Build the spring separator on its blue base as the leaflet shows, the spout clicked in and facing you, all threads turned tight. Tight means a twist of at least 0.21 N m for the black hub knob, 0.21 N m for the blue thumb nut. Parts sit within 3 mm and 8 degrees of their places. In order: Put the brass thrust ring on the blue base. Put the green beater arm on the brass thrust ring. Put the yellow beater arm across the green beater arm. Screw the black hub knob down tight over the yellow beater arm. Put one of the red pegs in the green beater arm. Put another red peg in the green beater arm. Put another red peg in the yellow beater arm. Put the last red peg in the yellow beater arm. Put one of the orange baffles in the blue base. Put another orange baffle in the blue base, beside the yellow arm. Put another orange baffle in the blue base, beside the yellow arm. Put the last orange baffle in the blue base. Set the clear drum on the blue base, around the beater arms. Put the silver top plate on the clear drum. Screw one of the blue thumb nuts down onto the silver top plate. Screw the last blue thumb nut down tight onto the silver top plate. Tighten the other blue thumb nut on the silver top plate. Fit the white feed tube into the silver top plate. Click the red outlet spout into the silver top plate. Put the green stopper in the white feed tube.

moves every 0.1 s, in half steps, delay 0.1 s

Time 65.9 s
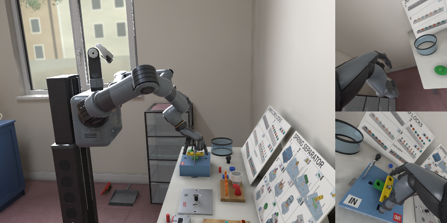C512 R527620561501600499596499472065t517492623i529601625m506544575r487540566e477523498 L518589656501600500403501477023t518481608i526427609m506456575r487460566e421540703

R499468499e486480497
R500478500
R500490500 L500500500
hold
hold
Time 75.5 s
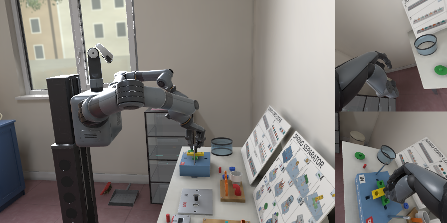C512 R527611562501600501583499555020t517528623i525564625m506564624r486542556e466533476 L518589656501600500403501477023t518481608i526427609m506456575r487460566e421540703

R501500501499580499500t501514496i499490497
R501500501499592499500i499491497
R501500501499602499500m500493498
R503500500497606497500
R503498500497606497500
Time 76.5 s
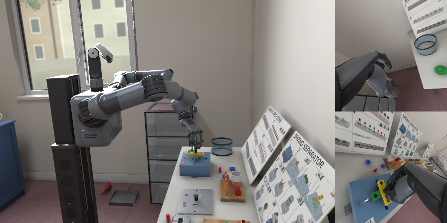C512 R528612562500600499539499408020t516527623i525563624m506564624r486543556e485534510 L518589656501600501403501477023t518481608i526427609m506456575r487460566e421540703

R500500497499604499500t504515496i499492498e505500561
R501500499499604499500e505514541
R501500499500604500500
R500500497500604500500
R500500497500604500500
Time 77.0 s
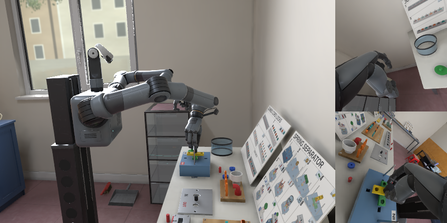C512 R528612562499600499443499418020t517527623i525564625m506564625r486543556e488538523 L518589656501600500403501477023t518481608i526427609m506456575r487460566e421540703

R500500497501604499500
R500500497501606499500e501522450
R500500497500606500500
R500502497500604500500
R499500499501604499500
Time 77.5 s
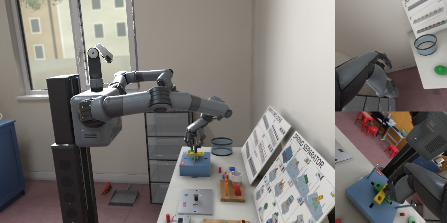C512 R528612562499600499400499503020t517528623i525564625m506564625r486543556e489546513 L518589656501600500403501477023t518481608i526427609m506456575r487460566e421540703

R497500497501606499500
R499500499501606499500
R499500499501606499500
R499500499501606499500
R499500499501606499500
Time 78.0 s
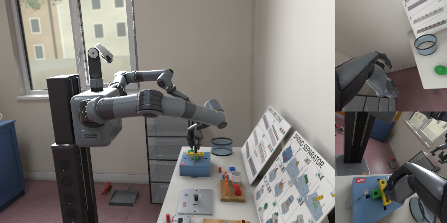C512 R527612562499600500448500585020t517528623i525564625m506564624r486543556e480544489 L518589656501600500403501477023t518481608i526427609m506456575r487460566e421540703

R499500499500604497500
R497500500500602497500e451436470
R497500500500598497500
R497500503499590499500
R497500500501556499500t501514496
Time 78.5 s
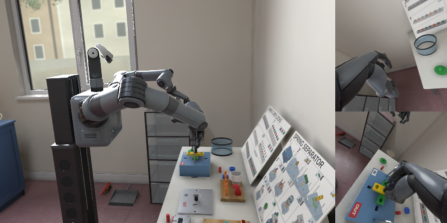C512 R527612562500600500541500591020t517528623i525564625m506564624r486543556e467530478 L518589656501600500403501477023t518481608i526427609m506456575r487460566e421540703

R497500500501520499500
hold
hold
R497500500499498499500t502511497i500493498m500495498
R497500500499496499500t501504499i500497499m500498499
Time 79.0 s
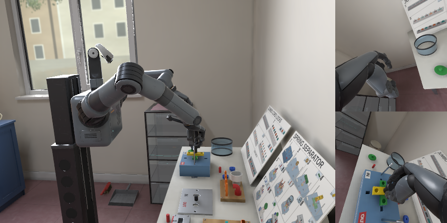C512 R527612562501600501563499578020t516527623i525564625m506564624r486543556e465520483 L518589656501600501403501477023t518481608i526427609m506456575r487460566e421540703

R499500499500494500500t500499500i500501500m500501500
R499500499500494500500t500499500i500501500m500501500
R499500499500494500500t500498500i500502500m500502500
R499500499500494500500t500498500i500502500m500502500
R500500500500494500500t500496500i500505500m500505500r500499501
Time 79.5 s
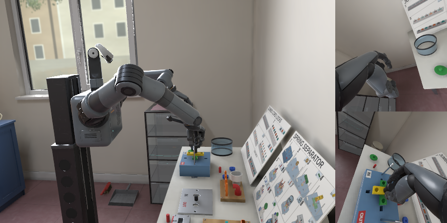C512 R527612562501600501559499581024t517526623i525566625m506566625r486543556e465522482 L518589656501600500403501477023t518481608i526427609m506456575r487460566e421540703

R500500500500488500500t500497500i500505500m500506500r500499505
R500500500501456501500m500504500r500497506
R500500497501420501500r500498507
R503502494501402501500r500499505e535574504
R503500497501396501500r500500504
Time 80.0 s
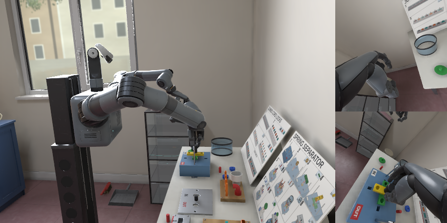C512 R527612562500600500529499596033t517522623i526572625m506572625r487540562e468534477 L518589656501600500403501477023t518481608i526427609m506456575r487460566e421540703

R500498503503394500500
R500500503501394501500t500500501
R501500501500396500500
R503500500500396500500
R503500500499396501500
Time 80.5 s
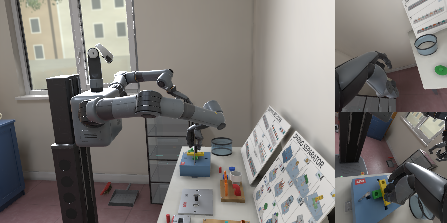C512 R527612561500600502436499577034t516522624i526572625m506572625r487540566e481546491 L518589656501600500403501477023t518481608i526427609m506456575r487460566e421540703

R500498503499396501500
R500500503497394500500
R501500501499394499500e514486583
R501498501499396499500
R501498501499396499500
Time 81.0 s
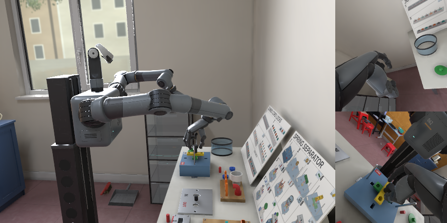C512 R528612562499600501401499489034t516522624i526572625m506572625r487540566e489547515 L518589656501600501403501477023t518481608i526427609m506456575r487460566e421540703

R501498501499394499500e495454545
R501498501497394497500e486436534
R499498501499396499500
R499498501499396499500
R500498500499396499500
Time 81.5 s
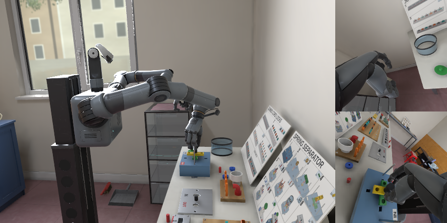C512 R528612562499600500455499411034t516522624i526572625m506572625r487540566e487535524 L518589657501600500403501477023t518481608i526427609m506456575r487460566e421540703

R500498500500396500500
R499498501500396500500
R499498501500398500500
R499498501500398500500
R499498499501396501500
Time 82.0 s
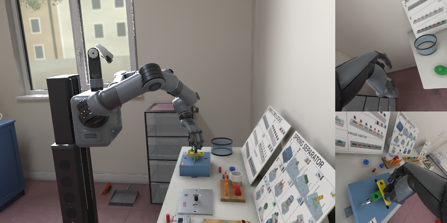C512 R528612562501600499550499414034t516522624i526572625m506572625r487540566e481523515 L518589656501600500403501477023t518481608i526427609m506456575r487460566e421540703

R499500499501396501500
R499500499501398501500
R499500499501398501500
R497500497501400501500e461512417
R499502496501412501500
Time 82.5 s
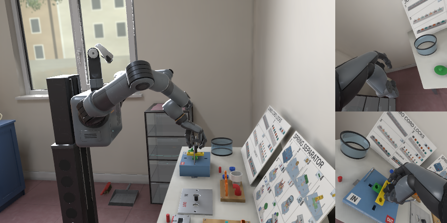C512 R527612563501600499600499495034t516522624i526572625m506572625r487540566e472520493 L518589656501600500403501477023t518481608i526427609m506456575r487460566e421540703

R500502497501426501500
R501502499501436501500
R503500497504456501500
hold
R501500499501498501500
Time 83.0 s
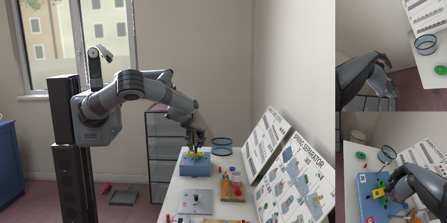C512 R527611562501600500581499558034t516522624i526572625m506572625r487540566e466526479 L518589656501600500403501477023t518481608i526427609m506456575r487460566e421539703

hold
Rt500502500i500498500m500499500
R501502499500502500500t500506500i499494500m500495500
R501502499500504500500
R500500500500506500500t500506500i499494500m500495500
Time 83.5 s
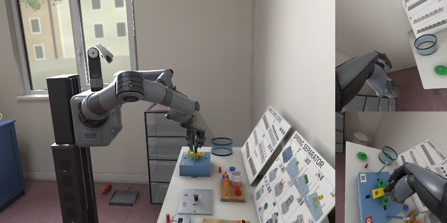C512 R527612562501600500581499559030t516524624i526570625m506570625r487540566e466527479 L518589656501600500403501477023t518481608i526427609m506456575r487460566e421539703

R500498500500506500500t500500499i499494500m500495500
R500498500500506500500i500499500m500495500
R500500500500506500500t501503499i500497499m500499499
R497500500500524500500t501510498i500495498m500498498r500500499
R497500500500550500500t502515497i499493498m500496498r500500497
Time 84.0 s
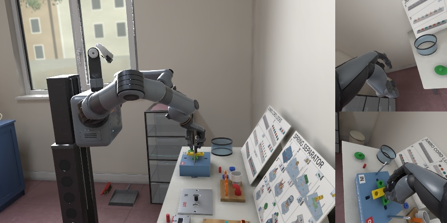C512 R527612562501600501584499554023t516525623i525565625m506565625r487540566e466526480 L518589656501600500403501477023t518481608i526427609m506456575r487460566e421539703

R501500501499566499500i499492498
R501498501499582499500t502514497i499491498m500493498r500500497
R501498501499596499500t502515496i499491497r500500497
R504500501499602499500t503516496i499490497m500492497
R503500500499604499500m500493497r500500497
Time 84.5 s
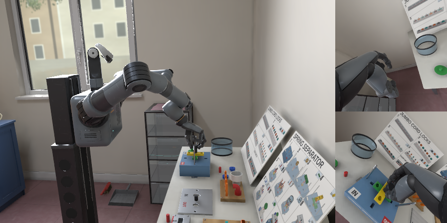C512 R527612562501600500600499491020t516528623i525565625m506565624r487540562e472520493 L518589656501600501403501477023t518481608i526427609m506456575r487460566e421539703

R503498500499606499500e537510589
R503500500497606500500r500501497
R503500500497604500500
R501500499499604499500
R501500499499606499500r500501498
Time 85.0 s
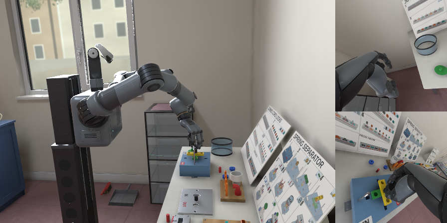C512 R528612562500600499548499412020t516528624i525564625m506564624r487541558e482524514 L518589656501600500403501477023t518481608i526427609m506456575r487460566e421540703

R501500499499606501500
R501500499500604500500e517546531
R500500497500604500500e512538520
R500500497500604500500
R500500497500606500500
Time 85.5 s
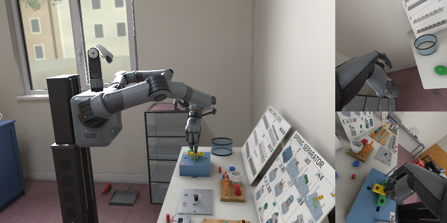C512 R528612562500600499453499412020t516528624i525564625m506565624r486542556e487536523 L518589656501600500403501477023t518481608i526427609m506456575r487460566e421540703

R500500497500606500500
R500500497500604500500
R499500499501604501500e498518448
R499500499501604501500
R497500497500604500500
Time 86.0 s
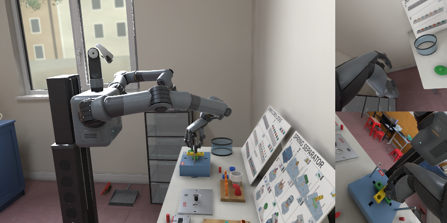C512 R528612562499600499400499491020t516528624i525565625m506565624r486542556e489545516 L518589656501600500403501477023t518481608i526427609m506456575r487460566e421540703

R499500499501606499500
R499500499503606500500
R499500499503604500500
R497500500501604499500e451474413
R497500500501606499500
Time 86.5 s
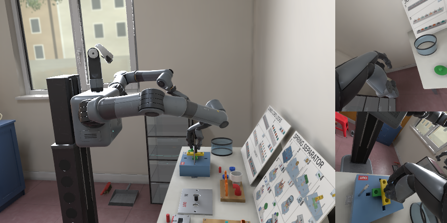C512 R527612562500600500437500578020t516528624i525565625m506565624r486542556e482544492 L518589656501600500403501477023t518481608i526427609m506456575r487460566e421540703

R499500501501606499500
R499500501501606499500
R499500501501604499500
R497500503500600500500e466404520
R499500501501574499500
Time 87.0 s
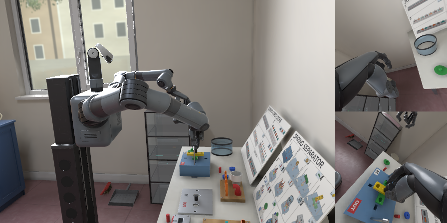C512 R527612562500600500531500595020t516528624i525564625m506565624r486542556e468532478 L518589656501600500403501477023t518481608i526427609m506456575r487460566e421540703

R500500500501534499500
hold
hold
R500500500500496500500t503512497i499493498m500495498
Rt501503500i500498500m500499500
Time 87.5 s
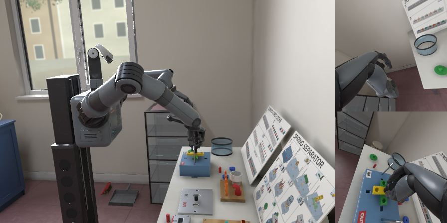C512 R527612562500600501560499580020t516528624i525564625m506565624r486542556e465520484 L518589656501600501403501477023t518481608i526427609m506456575r487460566e421540703

R499500501500496500500t500499500i500501500m500501500
R499500501500494500500t500499500i500501500m500502500
R499500499500494500500t500499500i500502500m500502500
R499500499501494499500t500498500i500503500m500502500
R500500500501494499500t500495500i501506500m500506500r500499502
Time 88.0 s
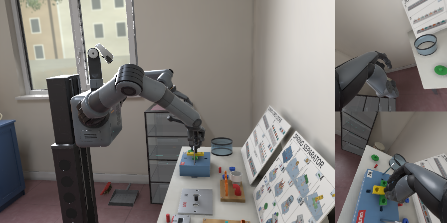C512 R527612562500600501556499583024t516526624i525566625m506567624r486542556e466522482 L518589656501600500403501477023t518481608i526427609m506456575r487460566e421540703

R500500500500488500500m500505500r500499505
R500500500499454501500t501498499i500503499m500503500r500500506
R501500499500416500500r500499506
R503502494503400500500t501500500r500499505
R503500497501396501500r500499504
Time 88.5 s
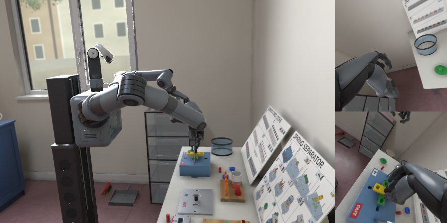C512 R527612562501600500524500597033t516522623i526572624m506572624r487541562e469533478 L518589656501600500403501477023t518481608i526427609m506456575r487460566e421540703

R501500501501394501500
R500500503501396501500
R500500500501396501500e552518587
R500500500499396501500
R501498501497396500500
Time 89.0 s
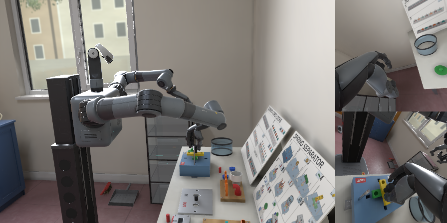C512 R527612561499600502433498574034t517522624i526572624m506572624r487540566e482545493 L518589656501600501403501477023t518481608i526427609m506456575r487460566e421540703

R501500501497396500500
R501500501500396500500
R501498501500396500500
R501498501497396500500
R500498503497396497500
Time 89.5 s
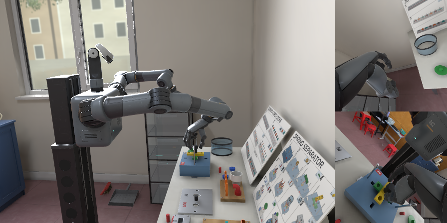C512 R528612562498600502401499485034t517522624i526572624m506572624r487540566e489546515 L518589656501600501403501477023t518481608i526427609m506456575r487460566e421540703

R500500503499396499500
R500498500499396499500e489448523
R500498500499396499500
R500498500499396499500
R501498501499396499500
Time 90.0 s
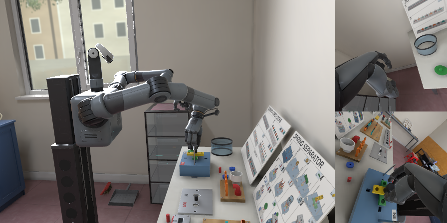C512 R528612562499600500458499409034t517522624i526572624m506572624r487540566e487535523 L518589656501600500403501477023t518481608i526427609m506456575r487460566e421540703

R501498501500396500500
R499498501500396500500
R499498501500398500500
R497498500501398501500
R497500500501398501500e468470430
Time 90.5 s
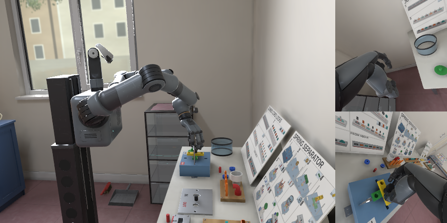C512 R528612562501600499553499415034t517522624i526572624m506572624r487540566e481523514 L518589656501600500403501477023t518481608i526427609m506456575r487460566e421540703

R499500499500398500500
R499500499501398501500
R499500499501398501500
R497500497501400501500
R499502496501414501500e467510440
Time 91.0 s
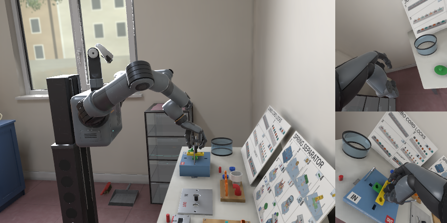C512 R527612563501600499600499498034t517522624i526572624m506572624r487540566e472520492 L518589656501600500403501477023t518481608i526427609m506456575r487460566e421540703

R500502497503430503500
R501498499503438503500
R503500497503458500500
hold
hold
